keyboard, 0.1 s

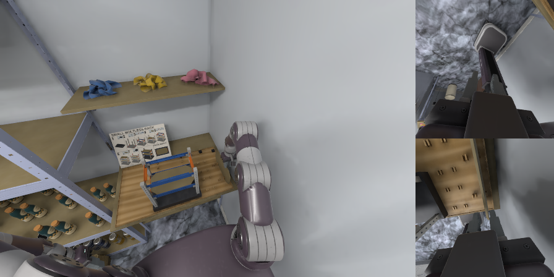R 135 782 558, 0 100 0, 95 0 32, 24. L -419 715 33, 33 94 -10, 75 -19 63, 31. Base. Camera 987, 0 69 72, 100 0 0

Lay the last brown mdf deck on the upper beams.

R> f9 s1
